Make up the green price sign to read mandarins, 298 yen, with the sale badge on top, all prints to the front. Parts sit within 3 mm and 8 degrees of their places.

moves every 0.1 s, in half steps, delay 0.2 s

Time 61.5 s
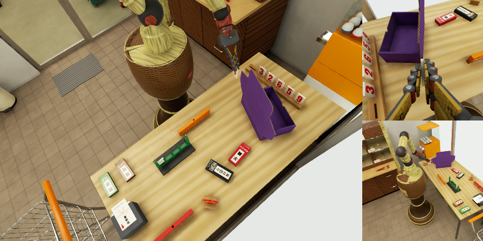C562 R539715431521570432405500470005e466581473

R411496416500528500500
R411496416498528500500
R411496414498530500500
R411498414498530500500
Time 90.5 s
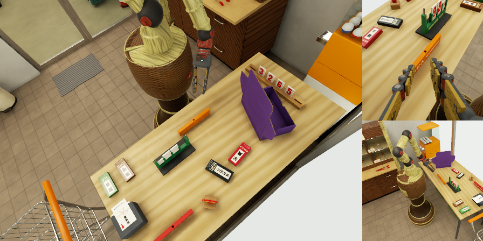C562 R494721408483571432403500524034e464577464

R596506560522472497500
R601506555524472499500
R602506550527470501500
R605506546529470500500
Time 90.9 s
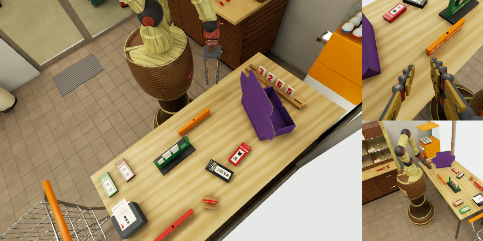C562 R512722422497578438400500504034e468575468

R606506539531472502500
R607506533531474504500
R608506527532474506500
R609504522530472506500
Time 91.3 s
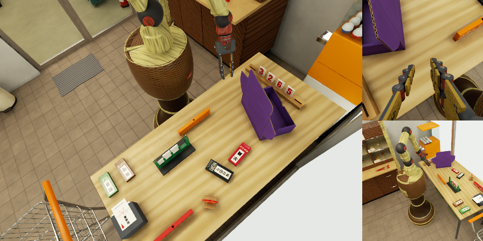C562 R533724431507588454401499484034e477572467

R606504519528474506500
R606502517528474506500
R609502512526474509500
R612502507524474509500
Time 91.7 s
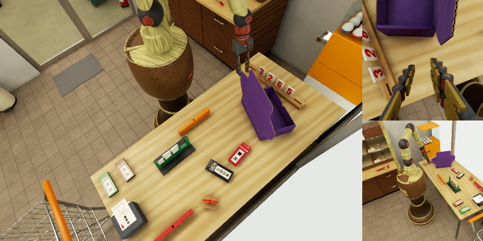C562 R555725437508596474406498466034e495569462

R609502506522474510500
R601504504520476508500
R590508502515478505500
R567514500511482504500
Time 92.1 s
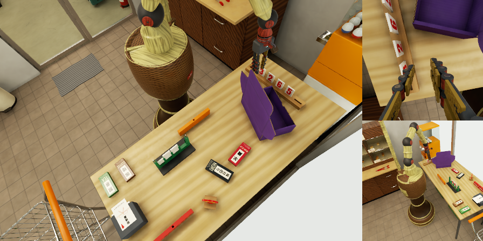C562 R577726439503600491413498450034e512574456

R541518500507488503500
R515518501
R502508502502498498500
hold
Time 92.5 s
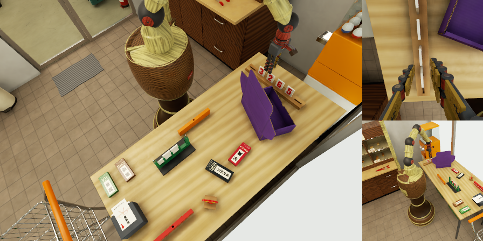C562 R592730440499600500420499439034e522583453

hold
hold
hold
hold
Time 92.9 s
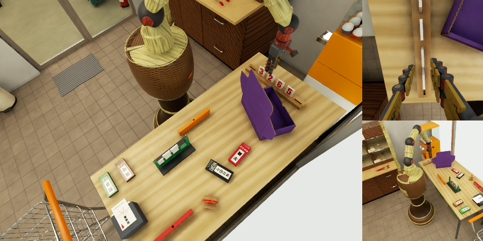C562 R593731440500600500421500439034e523584453

R497496496
R497496495
hold
hold
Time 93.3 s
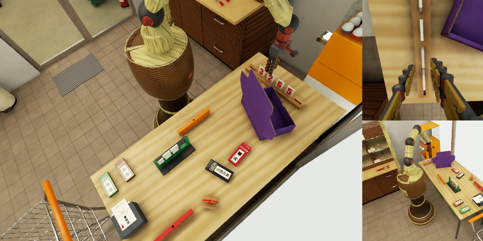C562 R593731440500600500421500439034e523584453

hold
R499512496
R501528494
R501540494
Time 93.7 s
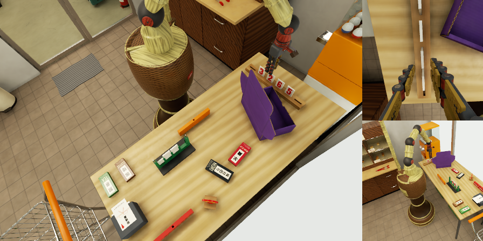C562 R593731439500600500421500439034e523584453

R505536493
R503532493
R501522494
R497512496
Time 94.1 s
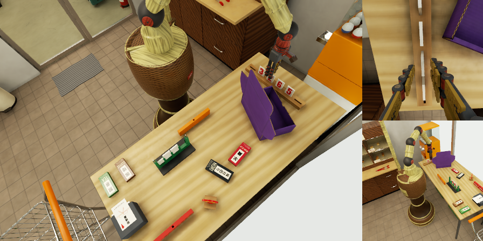C562 R594739438499600501421500439034e526590451

hold
hold
hold
hold
R498496500500500500466
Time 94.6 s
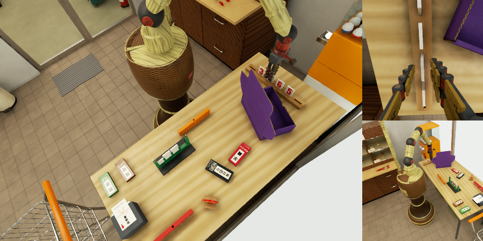C562 R594742438500600500421500439034e528592451

hold
hold
hold
hold
hold
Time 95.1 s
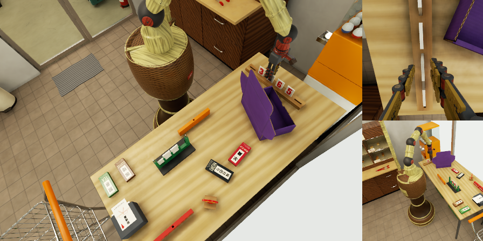C562 R594742438499600500421500439034e528592451

hold
hold
hold
hold
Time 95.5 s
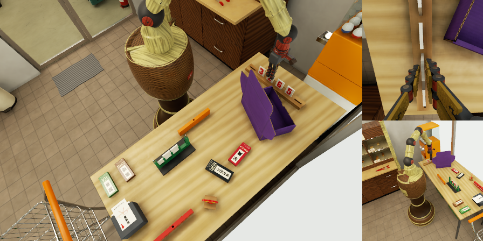C562 R594742438500600500421500439008e528592451

hold
hold
R498492498
R496470499
